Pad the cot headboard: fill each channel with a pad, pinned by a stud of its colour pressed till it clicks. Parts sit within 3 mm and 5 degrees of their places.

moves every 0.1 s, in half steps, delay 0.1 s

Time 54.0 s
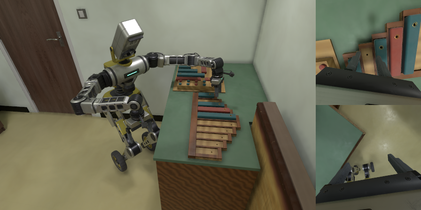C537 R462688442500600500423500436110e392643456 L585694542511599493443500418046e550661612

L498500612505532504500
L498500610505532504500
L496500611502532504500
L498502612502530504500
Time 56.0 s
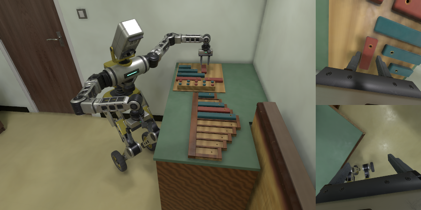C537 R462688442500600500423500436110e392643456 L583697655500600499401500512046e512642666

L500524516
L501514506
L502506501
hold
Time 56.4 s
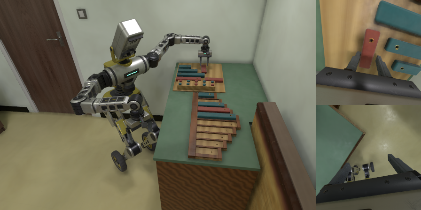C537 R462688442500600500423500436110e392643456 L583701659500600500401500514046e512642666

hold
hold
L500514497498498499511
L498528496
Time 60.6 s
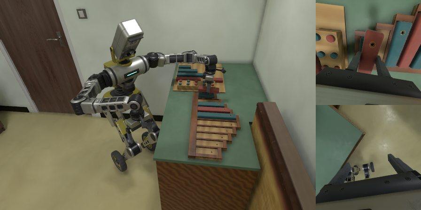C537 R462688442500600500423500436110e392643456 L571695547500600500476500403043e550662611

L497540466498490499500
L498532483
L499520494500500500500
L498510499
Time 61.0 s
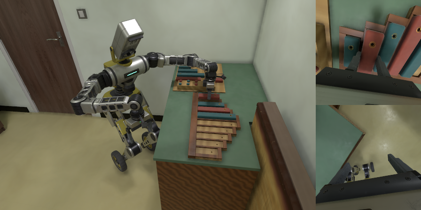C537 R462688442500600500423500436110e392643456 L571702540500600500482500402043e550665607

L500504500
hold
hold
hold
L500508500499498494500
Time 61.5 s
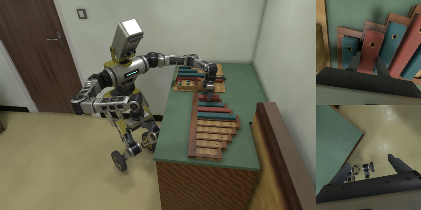C537 R462688442500600500423500436110e392643456 L571703540500600500482500402043e550665607

L502516501498496490500
L500520503
L499516502
L497510500
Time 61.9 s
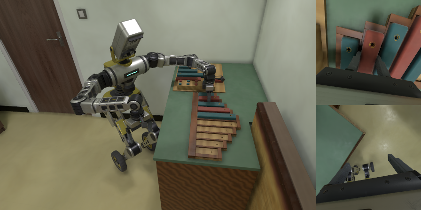C537 R462688442500600500423500436110e392643456 L571706541505600499484500401043e550666609

L496506499502500501500
L497510500501500506500
L500514500501500508500
hold
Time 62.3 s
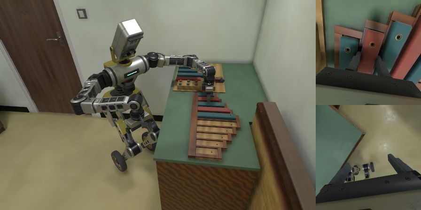C537 R462688442500600500423500436110e392643456 L570708540502600499483500401043e550667609

L500508500502500501500
hold
hold
L500508500499500502510
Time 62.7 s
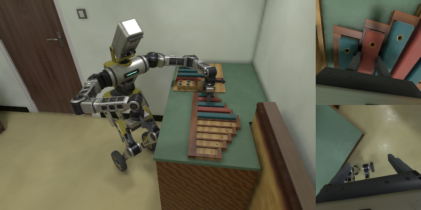C537 R462688442500600500423500436110e392643456 L570708540500600500483500401043e550667608

L500508500499500502504
L500506500
L500496500
L500482500
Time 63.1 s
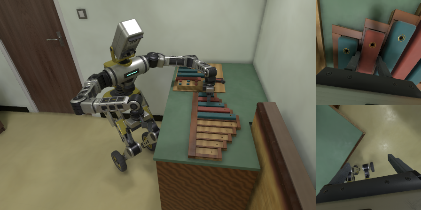C537 R462688442500600500423500436110e392643456 L570709541500600500483500401047e550667609

L500470500
L500462503
L500448518
L500438541e500468531
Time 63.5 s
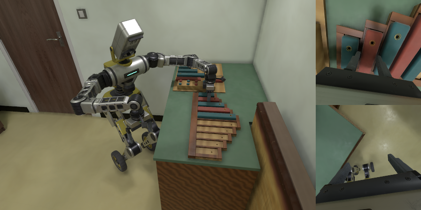C537 R462688442500600500423500436110e392643456 L570702541500600500483500401047e550664609

L499450570e493462565
L500472591
L501490602502502501500
L498496602
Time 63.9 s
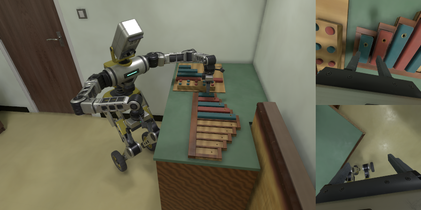C537 R462688442500600500423500436110e392643456 L570693557500600499483499401047e547658625

L499502595500502500500
L500504585500502500500
L499508570
L499512554
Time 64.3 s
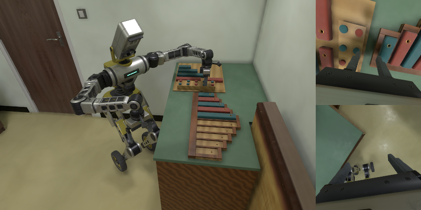C537 R462688442500600500423500436110e392643456 L570694576500600500482500402047e539654642

L499516536
L499516520
L499510507
L500504503
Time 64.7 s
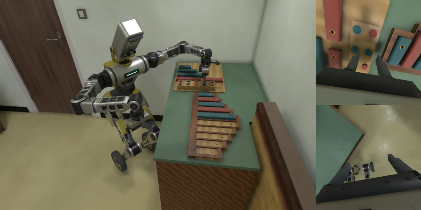C537 R462688442500600500423500436110e392643456 L570697583500600500482500402047e536653646

hold
L501502498
hold
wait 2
L501508498500502500490
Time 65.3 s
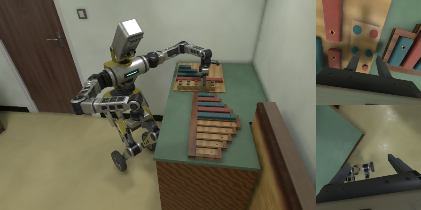C537 R462688442500600500423500436110e392643456 L570697583500600500482500402047e536653646

L501516496
L501520496
L501518498
L500514500
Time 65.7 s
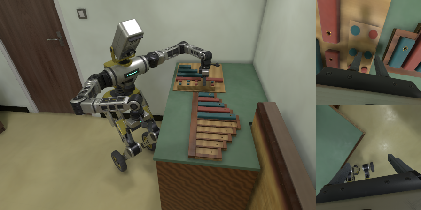C537 R462688442500600500423500436110e392643456 L570701582500600500481500402037e537653646

L500508500
hold
hold
hold
L500500500500500500463
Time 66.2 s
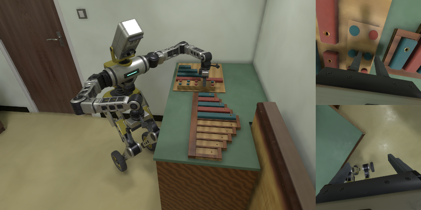C537 R462688442500600500423500436110e392643456 L570702582500600500481500402037e536653646

hold
hold
hold
L500492500
L500480500
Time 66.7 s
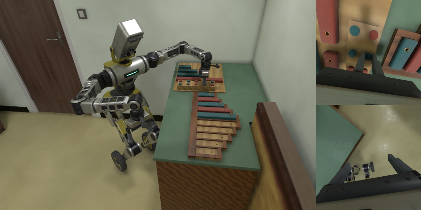C537 R462688442500600500423500436110e392643456 L570702582500600500481500402020e536653646

L500460500
L500442500
L504440483
L512450451
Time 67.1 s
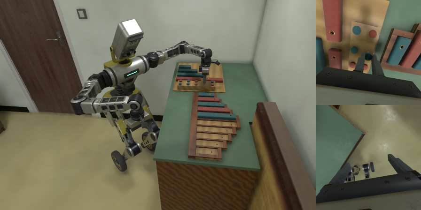C537 R462688442500600500423500436110e392643456 L570692582500600500481500402020e538653643

L521468421501502498500
L525484404501504498500
L527494395500506500500
L527500392500506500500e533496397
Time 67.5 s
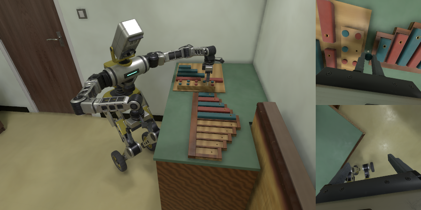C537 R462688442500600500423500436110e392643456 L575686565500600500479500402020e548658623

L527502392e524478403
Re500500500 L528500394500504497500e515468403
L527502398498506499500e507474404
L527502405
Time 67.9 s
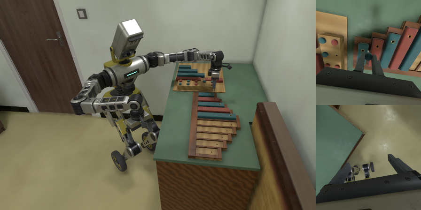C537 R462688442500600500423500436110e392643456 L580686542500600501475501403020e552653601

L522508417498502499500
L518516434500502497500
L514522455
L509522474498502499500
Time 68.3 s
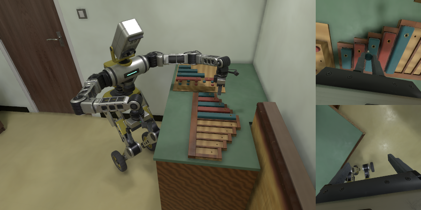C537 R462688442500600500423500436110e392643456 L584688526500600501474501404020e550652586

L505516488
L503510497
hold
L500502500
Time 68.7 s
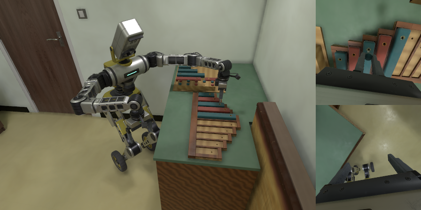C537 R462688442500600500423500436110e392643456 L585691524500600500473500404020e550653584

hold
hold
L500508500
L498516499500498500500
L498524499
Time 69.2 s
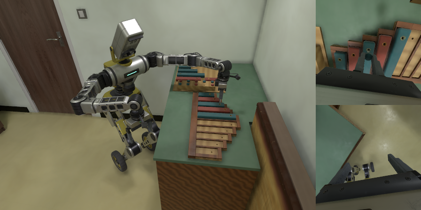C537 R462688442500600500423500436110e392643456 L585692524500600500473500404020e550653585

L500524500
L500516500
L500506500
hold
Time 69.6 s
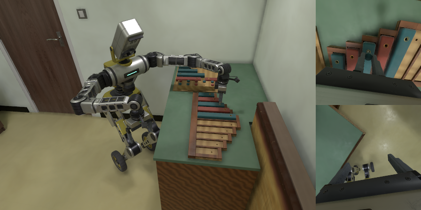C537 R462688442500600500423500436110e392643456 L585696523500600500474500404020e550655585

hold
L500512500
L500526500
L500532500
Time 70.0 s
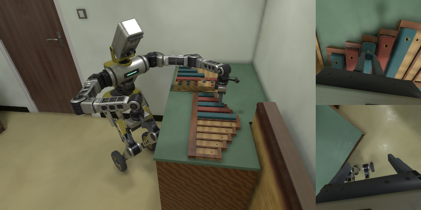C537 R462688442500600500423500436110e392643456 L585699523500600500474500404020e550656585

L500530500
L500524500
L500522500499500502500
L500520500
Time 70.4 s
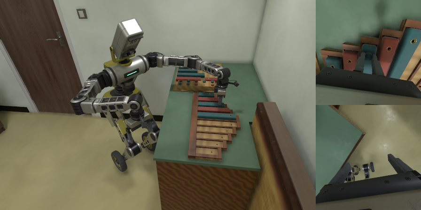C537 R462688442500600500423500436110e392643456 L585703523501600500474500404020e550658586

L500526500
hold
L498526499
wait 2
L498510499
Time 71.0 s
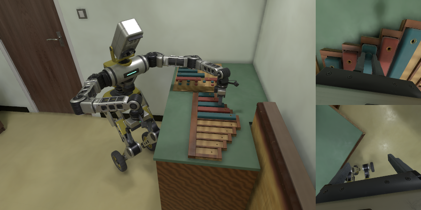C537 R462688442500600500423500436110e392643456 L585703524501600499474499403020e550658586

L498496499
L498494499
hold
hold
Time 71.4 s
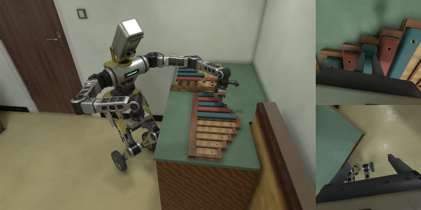C537 R462688442500600500423500436110e392643456 L585703524500600500474500403020e550658586

hold
L498492499500500500517
hold
hold
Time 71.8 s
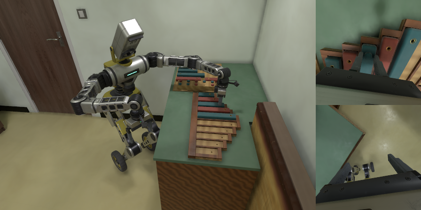C537 R462688442500600500423500436110e392643456 L585702523500600499474499404037e550658586

hold
L502502501
L500488500
L500476500
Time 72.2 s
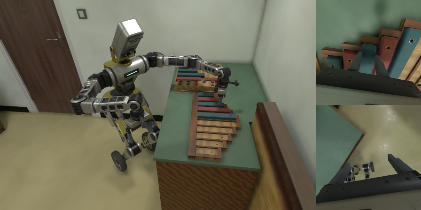C537 R462688442500600500423500436110e392643456 L585701523500600500474500404037e550657585

L500468500
L500468500
L500468500
L500472500
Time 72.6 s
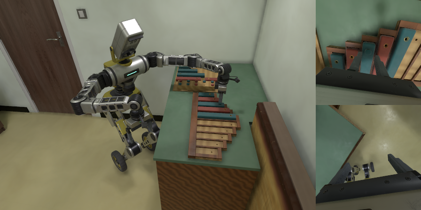C537 R462688442500600500423500436110e392643456 L585695523500600500474500403037e550654585

L500482500
hold
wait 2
B500500498
B500500493
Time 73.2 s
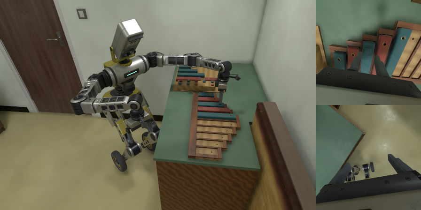C537 R462688442500600500423500436110e392643456 L585692523500600500474500404037e550653584

B500500484
B500500475
R498500499 L498500499 B500500466
L500500497 B500500459
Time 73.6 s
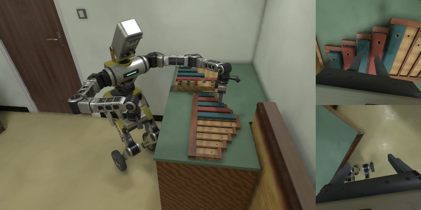C537 R455688440500600500420500440110e384643459 L582692515500600500468500405037e550653576

B500500451
R497500500 B500500445
L498500499 B500500438
L498500499500502500500 B500500432
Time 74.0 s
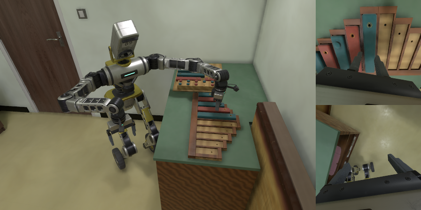C537 R434688437500600500412500453110e366643467 L571693492500600500455500411037e548653556

B500500427
B500500424
B500500421
B500500418
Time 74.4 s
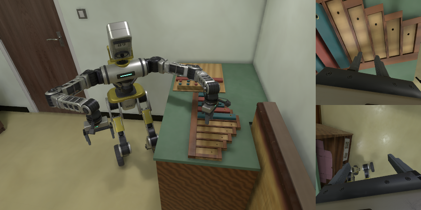C537 R404688439500600500404500473110e343643483 L549693462499600500436500424037e541653529

B500500416
B500500415
B500500416
B500500417
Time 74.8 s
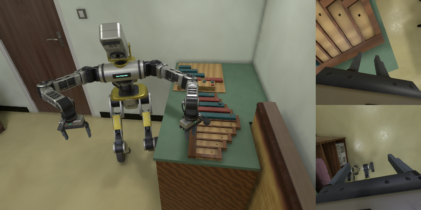C537 R371688449500600500400500498110e323643507 L518693435500600500419500442037e526653502

B500500420
B500500423
B500500426
B500500431
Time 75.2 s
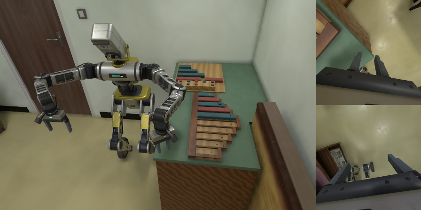C537 R343688465500600500402500522110e310643532 L482693418500600500407500462037e506653481

B500500437
B500500443
B500500449
B500500456
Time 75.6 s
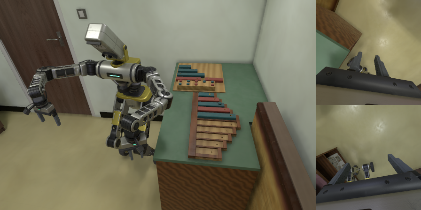C537 R324688482500600500408500539110e304643553 L453693410500600500402500480037e489653468

R501500498 L503500500 B500500465
B500500473
B500500482
B500500490
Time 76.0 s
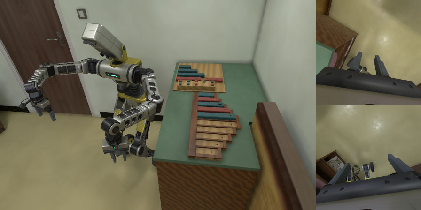C537 R316688492500600500412500548110e303643563 L437693408500600500401500490037e480653463

R501500498 L503500500500498500500 B503500497
B513500500
B527500501
B541500500
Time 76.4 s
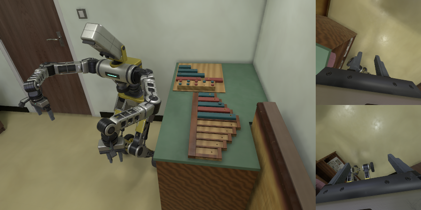C537 R314687491500600500413500549110e301643559 L434692405500600500401500490037e477653458

B552500500
B559500500
B562500501
B561500501
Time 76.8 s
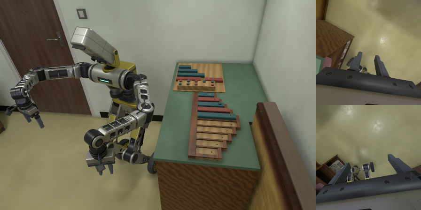C537 R303688471500600500413500549110e289643538 L423693386500600500401500490037e465653438

B557500501
B549500500
B537500500
L500498503 B523500500
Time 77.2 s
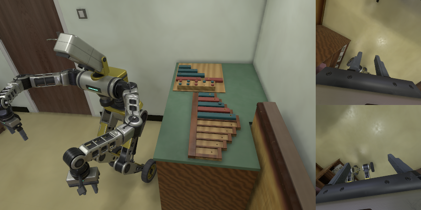C537 R291688450500600500413500549110e279643519 L412693365500600501401500490037e455653419

B510500501
B501500504
B498500512
B499500521
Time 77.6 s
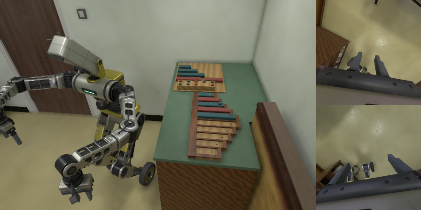C537 R290688446500600500412500548110e278643515 L411692362500600500401500489037e456653418

R501500498 B501500529
L503502500 B501500537
R501500498 L503500500 B501500545
B500500552
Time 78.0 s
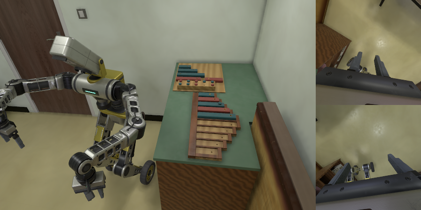C537 R299688436500600500408500539110e280643502 L427693364500600500402500479037e467653424

B500500558
B500500564
R501500498 L502500501 B500500570
B500500575
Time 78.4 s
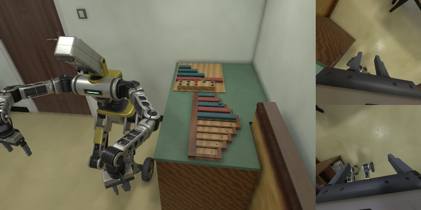C537 R317688419500600500403500522110e287643480 L456692371500600500407500462037e486653439

B500500578
B500500581
L500500500 B500500583
B500500584
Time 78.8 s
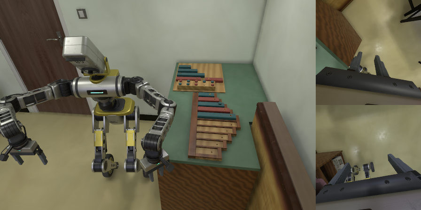C537 R345688402500600500400500499110e302643454 L491692389500600500419500442037e505653462

B500500584
B500500584
B500500582
B500500580
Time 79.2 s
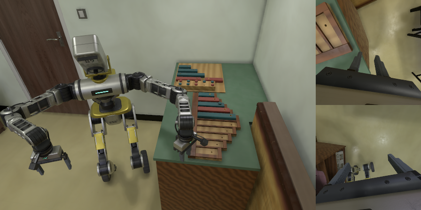C537 R378688393500600500403500474110e323643432 L523693416500600500436500423037e518653489

B500500576
B500500572
B500500567
B500500562
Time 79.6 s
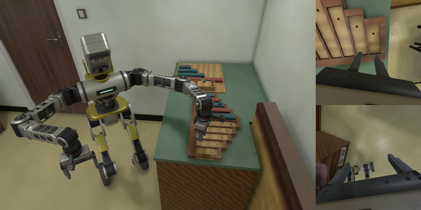C537 R409688391500600500411500454110e346643418 L545692446500600500454500411037e524653516

B500500555
B500500548
R497500500 L498500499 B500500540
B500500533
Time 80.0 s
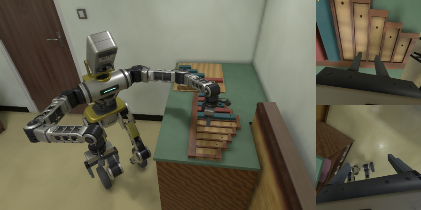C537 R430688394500600500420500440110e362643411 L557692470500600500469500405037e524653534

L500500497 B500500525
B500500516
R498500499 L500500497 B500500507
hold
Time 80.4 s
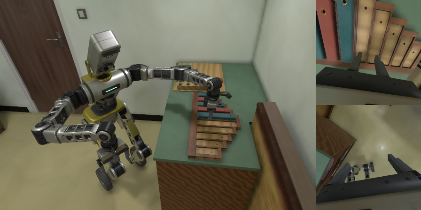C537 R439688396500600500424500435110e368643409 L560693479500600500475500403037e524653540

hold
hold
hold
L499500520500500500520
